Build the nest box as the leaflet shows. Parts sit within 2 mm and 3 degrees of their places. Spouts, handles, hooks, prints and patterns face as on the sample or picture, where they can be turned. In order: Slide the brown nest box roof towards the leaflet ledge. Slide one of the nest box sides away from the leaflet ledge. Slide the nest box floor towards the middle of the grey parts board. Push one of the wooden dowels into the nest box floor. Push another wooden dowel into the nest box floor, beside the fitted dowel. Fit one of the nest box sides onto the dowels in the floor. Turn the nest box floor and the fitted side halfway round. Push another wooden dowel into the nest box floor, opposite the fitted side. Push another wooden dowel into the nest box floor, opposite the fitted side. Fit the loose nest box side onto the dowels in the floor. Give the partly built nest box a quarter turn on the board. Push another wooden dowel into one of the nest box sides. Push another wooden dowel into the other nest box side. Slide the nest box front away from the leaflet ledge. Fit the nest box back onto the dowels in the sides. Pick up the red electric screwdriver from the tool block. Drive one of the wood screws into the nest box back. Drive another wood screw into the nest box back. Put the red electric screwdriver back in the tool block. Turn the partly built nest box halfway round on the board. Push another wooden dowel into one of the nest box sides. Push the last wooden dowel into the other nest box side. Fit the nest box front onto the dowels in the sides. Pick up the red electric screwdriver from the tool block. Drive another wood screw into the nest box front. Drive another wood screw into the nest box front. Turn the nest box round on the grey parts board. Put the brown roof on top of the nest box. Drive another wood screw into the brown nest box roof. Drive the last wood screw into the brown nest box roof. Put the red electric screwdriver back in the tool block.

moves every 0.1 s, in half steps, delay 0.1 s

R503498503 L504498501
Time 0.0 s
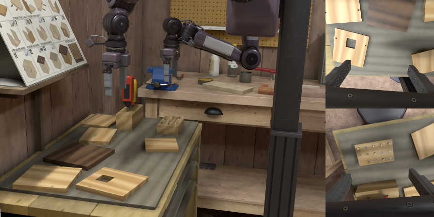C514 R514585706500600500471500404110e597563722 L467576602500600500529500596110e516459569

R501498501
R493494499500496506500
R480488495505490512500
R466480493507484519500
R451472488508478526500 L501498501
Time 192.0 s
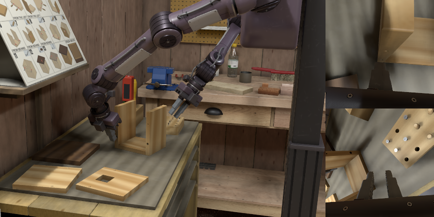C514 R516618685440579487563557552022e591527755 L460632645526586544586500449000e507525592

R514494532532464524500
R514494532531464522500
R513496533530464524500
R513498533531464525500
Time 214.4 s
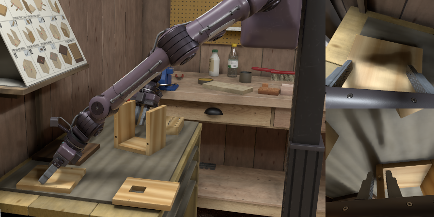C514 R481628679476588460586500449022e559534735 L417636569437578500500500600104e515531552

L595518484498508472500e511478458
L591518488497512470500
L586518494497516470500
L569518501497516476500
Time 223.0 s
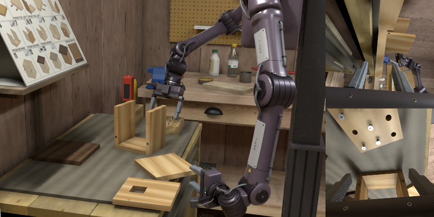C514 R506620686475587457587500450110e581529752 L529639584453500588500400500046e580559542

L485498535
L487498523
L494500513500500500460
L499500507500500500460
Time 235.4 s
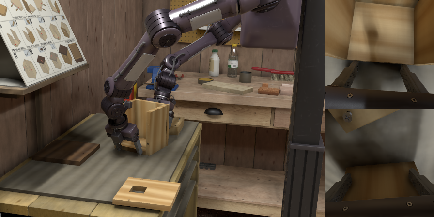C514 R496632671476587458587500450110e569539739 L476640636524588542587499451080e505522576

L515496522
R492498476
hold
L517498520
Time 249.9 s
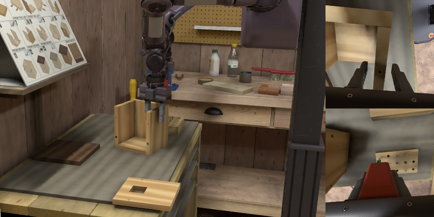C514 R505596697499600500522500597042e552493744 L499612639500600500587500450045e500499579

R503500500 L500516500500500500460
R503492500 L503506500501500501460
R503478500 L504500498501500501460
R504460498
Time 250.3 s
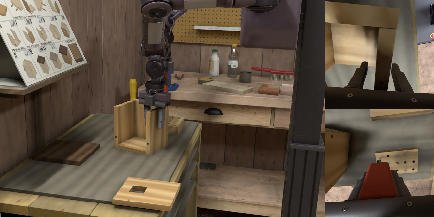C514 R505596698500600500522501597042e552493744 L498617639500600500587500450045e500502580

R505450497
R504448498 L503498497500500500469
R504450498497498503500
R503458500492492506500
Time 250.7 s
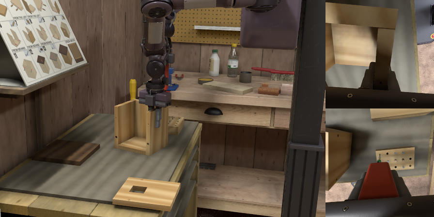C514 R505587698499600499522501597042e554488745 L498617639500600500587500450016e500501580

R506468500484488509500e538488526
R508478500478484515500 Le499494510
R513488501473480521500
R516494503470478524500
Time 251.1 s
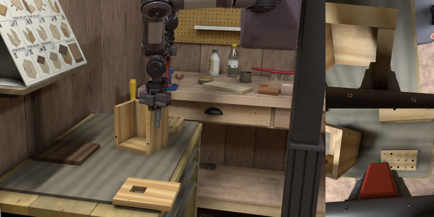C514 R506580698492599488514513598042e564486752 L498617639500600500587500450016e500501580

R516498503472478526500
R517500505475478528500
R519502506476478530500
R520506507478478531500
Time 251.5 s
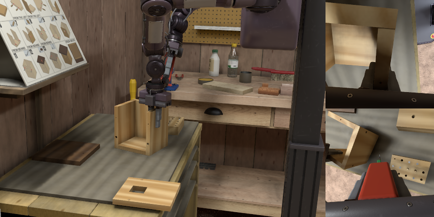C514 R509581699476589463489536593042e589493763 L498617639500600500587500450016e500500580

R523512507478478531500
R525516509478480534500
R525518509479482535500
R527522508482482535500
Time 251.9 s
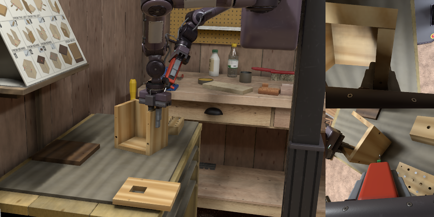C514 R513583701464576446468545583042e602497764 L498617639500600500587500450016e500500580

R527522508484482536500
R527524506485482538500
R527526503486484539500
R527528503485486540500
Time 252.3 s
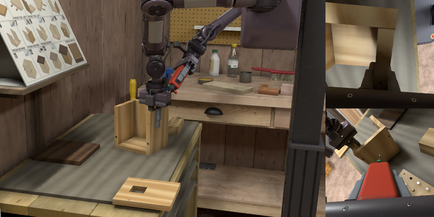C514 R520590703454554430442542570042e610500764 L498617639500600500587500450016e500500580

R528530501487486542500
R530532500488486540500
R528532498488488540500e470554492
R530534497488490540500e468570485
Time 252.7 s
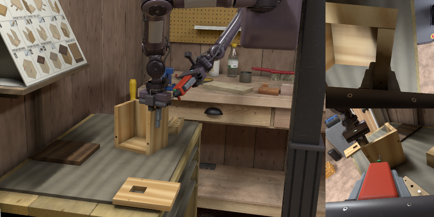C514 R526597704449531420424528559042e604509763 L498617639500600500587500450016e500500581

R534538498488490540500
R534538495489490542500
R531536490489492539500
R520532483492496527500
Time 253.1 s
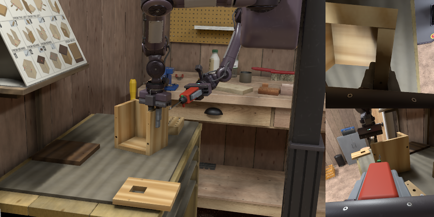C514 R532605704449510415415510552042e599523758 L498617639500600500587500450016e500500581

R509526478495498517500
R497514479498500509500
R492506482
R494500489
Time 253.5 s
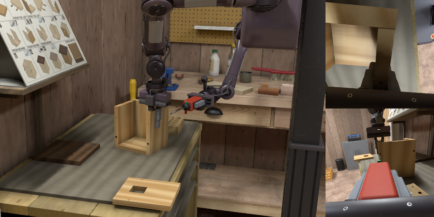C514 R534611700450499413413500550042e599538750 L498617639500600500587500450016e500500581

hold
hold
hold
hold
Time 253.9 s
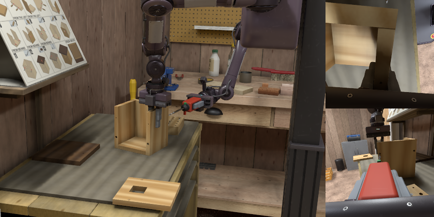C514 R533612700450499413413500550042e599538750 L498617639500600500587500450016e500500581

hold
R500496497499500501500
hold
R501498496
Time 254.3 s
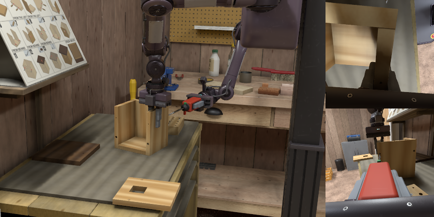C514 R533611700450499413413500550042e599538750 L498617639500600500587500450016e500500581

hold
hold
R500496494
R498496493
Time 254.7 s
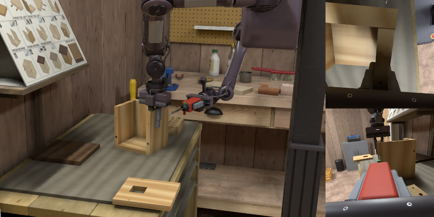C514 R533612700450498413413500550042e599538750 L498617639500600500587500450016e500500581

R498496490
R498496487
R497496489
R497496489
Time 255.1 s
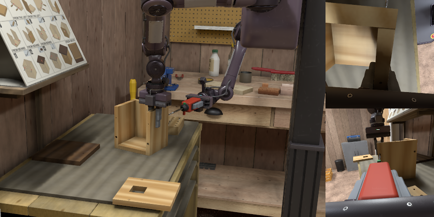C514 R532611698450498413413500550042e598538750 L498617639500600500587500450016e500500581

R497496489
R498496490
R498498490
R498498490
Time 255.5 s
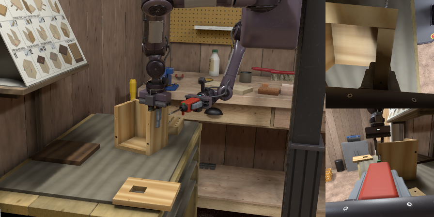C514 R531611696450498413413500550042e597538750 L498617639500600500587500450016e500500581

R497498489
R497498489
R497496492
R500496494
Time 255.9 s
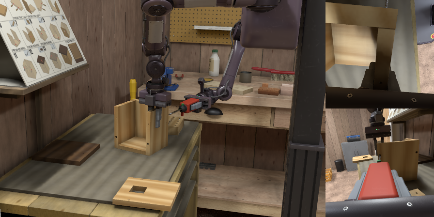C514 R530612694450498413413500550042e596538749 L498617639500600500587500450016e500500581

R501498496
hold
hold
hold
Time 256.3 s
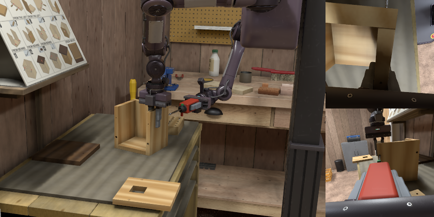C514 R530612694450498413413500550042e596538749 L498617639500600500587500450016e500500581

R500496494
R498496493
R497498492 L503500500
R495498488
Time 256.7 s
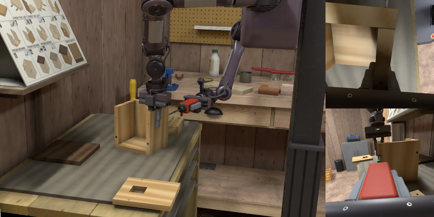C514 R529611693450498413413500550042e595538749 L498617639500600500587500450016e500500581

R495498485 L504500504
R495496485 L507500507
R493496481 L509500511
R492496476 L512500514
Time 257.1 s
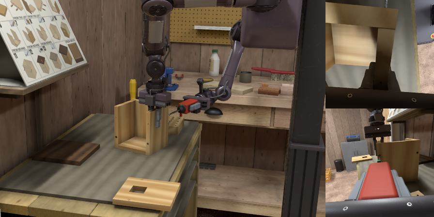C514 R529612693450498413413499550042e595538749 L498617639500600500587500450016e500500581

R490496475 L512500516
R487494472 L514500518500500500500
R487494472
R487494470
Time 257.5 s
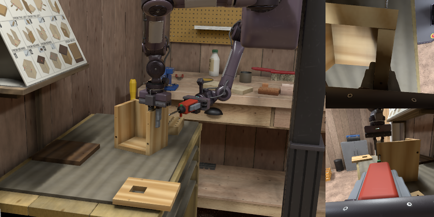C514 R529612692450499413413499550042e595539749 L498617639500600500587500450016e500500581

L515500519
R486496471
hold
hold
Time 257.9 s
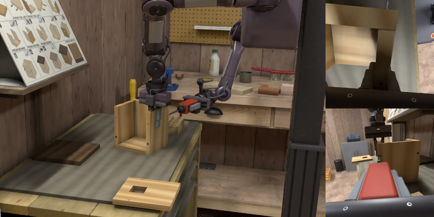C514 R529612692450498413413499550042e595539749 L498617639500600500587500450016e500500581

R487496472
R487496472
R487496472
hold
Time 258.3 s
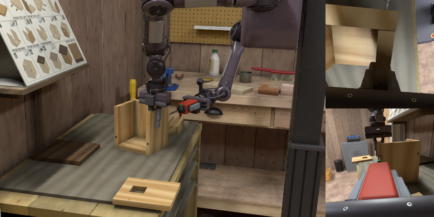C514 R529612692450498413413499550042e595539749 L498617639499600499587500451016e500500582

hold
hold
hold
hold
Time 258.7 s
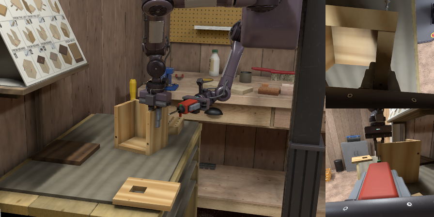C514 R528612691450498413413499550042e594539749 L498617639499600499587500451016e500500582

hold
hold
hold
R489496474 L514500518
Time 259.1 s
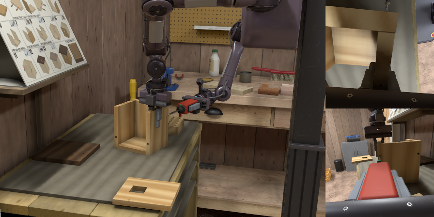C514 R528612691450498413413499550042e594539749 L499617639499600498587500451016e500500582

R487496472 L515500519
R486496468
R483496466 L515500522
R483496466
